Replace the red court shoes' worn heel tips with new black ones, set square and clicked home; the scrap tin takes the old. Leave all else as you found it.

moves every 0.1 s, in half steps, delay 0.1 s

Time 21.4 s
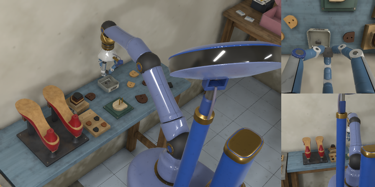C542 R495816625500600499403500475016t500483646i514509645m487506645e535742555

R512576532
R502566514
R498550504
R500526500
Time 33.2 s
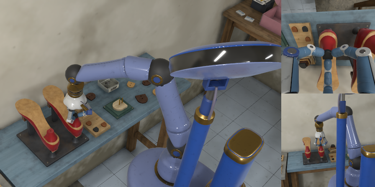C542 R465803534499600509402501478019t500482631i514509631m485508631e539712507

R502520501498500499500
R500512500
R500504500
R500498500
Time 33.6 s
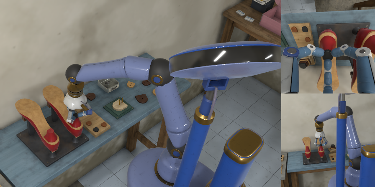C542 R465803534499600508402500478018t500482631i514508631m485508631e539712507

R500494500
R500494500
R500494500
hold
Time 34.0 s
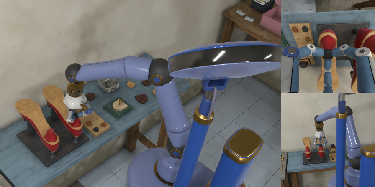C542 R465802534499600508402501478018t500482632i514508632m485508632e539712507

hold
R501498498t500514490i481489484m519490485
R501500498t500505497i493496496m507496496
Rt500499500i500500501m500500501
Rt500499500i501501500m499501500
Rt500498500i502501500m498501500
Rt500498499i502501499m498501499
Rt500496500i505503500m496503500
Ri504502500
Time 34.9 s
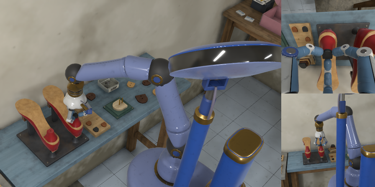C542 R465802533499600508402501478023t500479632i516509633m483509632e539712507

hold
R501496503t500497500i503502500m497502500
R505486504t500494500i506503500m494504500
R515476511
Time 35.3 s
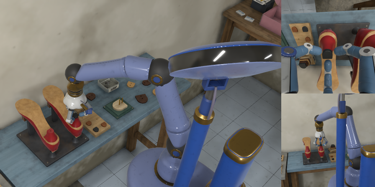C542 R465802534499600508402501478032t500476632i520512633m480511632e540712507

R533476525
R551480542
R566484553499498502500
R572496556
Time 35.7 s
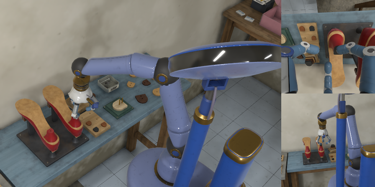C542 R472797539499600508402500478043t500470632i525514633m474515632e546710506

R565522551497498501500
R549552541
R525576522500498500500
R508590506499498502500
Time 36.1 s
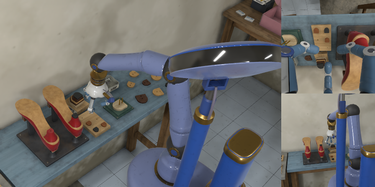C542 R486802550497600506403498477043t500470632i525514633m474515632e552708507

R502596501499498502500
R502592501
R501582498499498502500
R501566498
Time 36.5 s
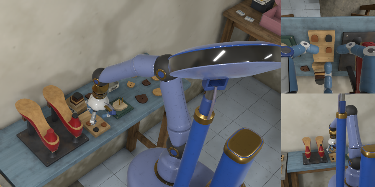C542 R487823551496600505403498475043t500470632i525514633m474515632e545711513

R500546500
R500528500
R500512500
hold
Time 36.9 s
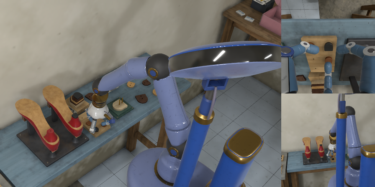C542 R487834551495600505403497475043t500470632i525514633m474515632e540714517

R501500498
hold
R500506500t500506500i496498500m504498500
R500520500
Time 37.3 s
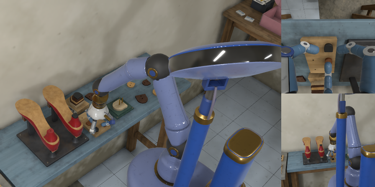C542 R487834551495600505403497475043t500470632i525514633m474515632e539715517

R499530497i495498500m504498500
R499524497t500503500i496498500m504498500
R500514500i496497500m504498500
R502506501t500502500i496497500m504498500
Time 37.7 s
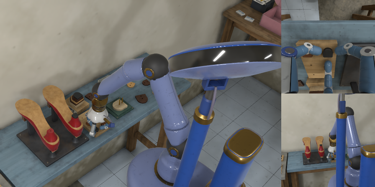C542 R487839550495600505403497475032t500476632i520512633m479513632e536716518

Rt500503500i496497500m504498500
Rt500503500i495498500m504497500
Rt500504500i495498500m504497500
Rt500504500i500500499m504497500
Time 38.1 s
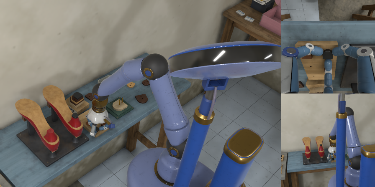C542 R487840550495600505403497475023t500480632i516509633m483510632e536717519

Rt500501499i497498498m503499498
Rt500508495i486492490m513493491
Rt500513491i480488484m518489485
Ri481489485m517490486
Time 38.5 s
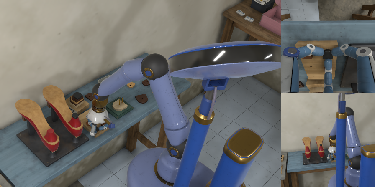C542 R487840550495600505403497475019t500481632i514508632m486509632e536717519

hold
hold
R500490500
R500476500
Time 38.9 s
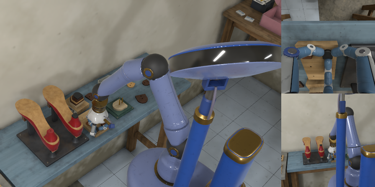C542 R487840550495600505403497475018t500482632i514508632m486508632e536717519

R502458501
R500440500
R500422500
R500408500t500514490i479488482m519489484
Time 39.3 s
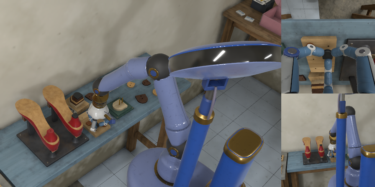C542 R487831550495600505403497475018t500482632i514508632m486508632e541713515

R500402500500500500500t500516489i477487480m521488482
R498402499t500517487i476486477m523487479
R492404494
R480408485
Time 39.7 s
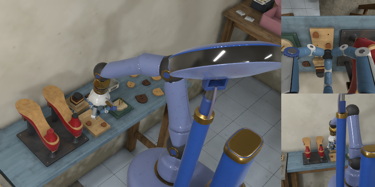C542 R487810550494600506403496475018t500482632i514508632m486508632e551709508

R460430467
R441454450
R431478439
R428494435
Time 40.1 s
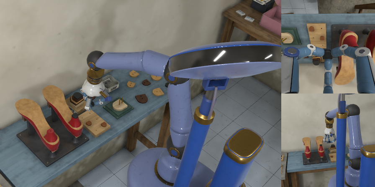C542 R479794543495600505403496475018t500482632i514508632m486508632e552708505

R426500435
R426502435
R426502435e447520492
R428502435
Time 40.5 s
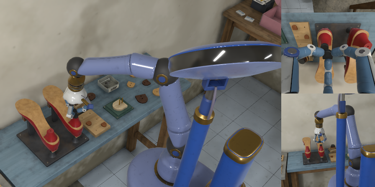C542 R462793529496600505403497475018t500482632i514508632m486508632e542711506

R434502440
R445502452
R459502464
R474502475
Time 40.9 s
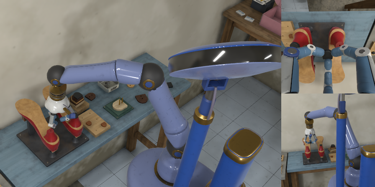C542 R448794516496600505403497475018t500482632i514508632m486508632e530716504

R488500488
hold
hold
R496514494503504497500
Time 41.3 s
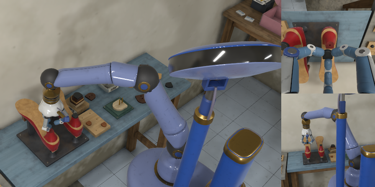C542 R444794513495600505403497475018t500482632i514508632m486508632e527718504

R492528488506508492500
R495526491
R501514498501502498500
R501506503
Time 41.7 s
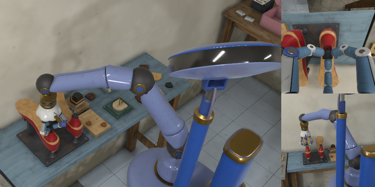C542 R443798511499600508402501478018t500482632i514508632m486508632e524720503

R497508503
R499508502
R502508501
hold
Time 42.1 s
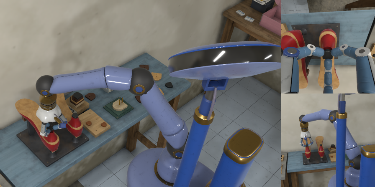C542 R443800512499600508402501479018t500482632i514508632m486508632e523721503

R500504500
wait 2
R500510500
R500516500
R500520500
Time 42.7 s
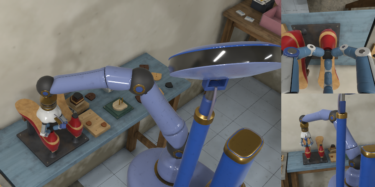C542 R443801512499600508402501479018t500482631i514508632m485509632e523721503

R500524500
R500526500
R502524501
R502522501
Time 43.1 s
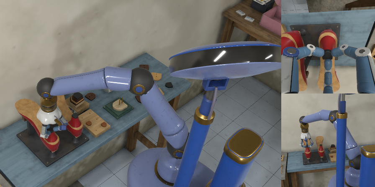C542 R443803512499600508402500479018t500482631i514508632m485508631e523721503

R500520500
R500512500
R500504500
R500498500
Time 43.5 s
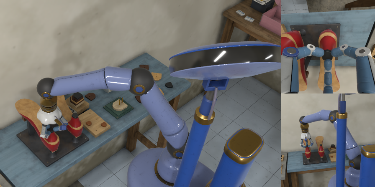C542 R443803512499600508402500479019t500482631i514508632m485508631e523721503

R500494500
R500494500t500516489i477487479m522488481
Rt500513492i481489484m518490486
Rt500515490i479488481m520489483
Rt500517488i477487478m522487480
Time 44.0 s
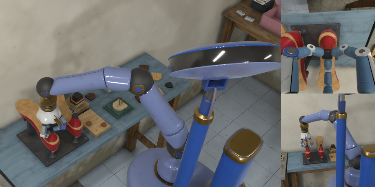C542 R443802512499600508402501479018t500482632i514508632m485508632e523721503

Rt500514491i480489484m519489485
R503498499t500505497i493496495m507496495
R503500499t500499500i501500500m499500500
R500500500t500498500i501501500m499501500
R500500500t500498500i502501500m498501500
Rt500498500i502501500m498501500
R500496500t500495500i506503500m495503500
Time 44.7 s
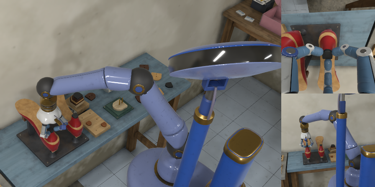C542 R443802512499600508402501479023t500479632i516509633m484509632e523721503

R500488500t500491500i509506499m491505500
R500478500i508505500
R503458497m495503501
R508442492
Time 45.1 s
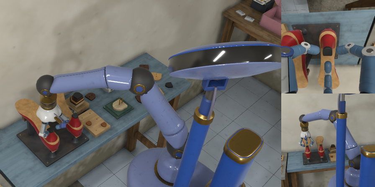C542 R443798512499600508402501479041t500471632i524514632m476514632e523721503

R520434480t500500501
R532434468501500498500
R534446467
R529462474
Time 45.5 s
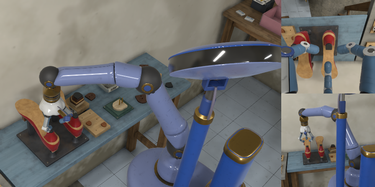C542 R448784506499600508402501479043t500470633i525515633m475514633e529717501

R515480485
hold
hold
hold
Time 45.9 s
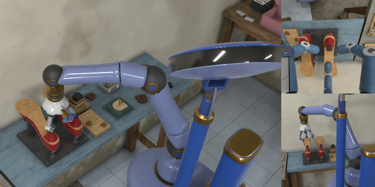C542 R451780504500600508402501479043t500470633i525515633m475514633e533715499

hold
hold
hold
hold
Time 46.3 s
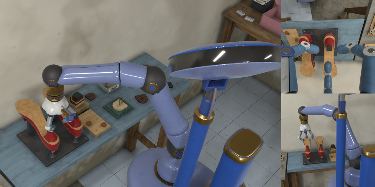C542 R451780504500600508402502479043t500470633i525515633m475514633e533715499

hold
hold
hold
hold
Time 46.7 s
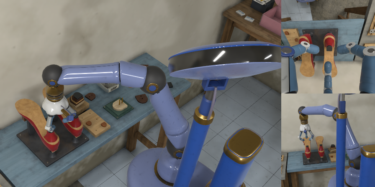C542 R451780504500600508402502479043t500470633i525515633m475514633e533715499

done
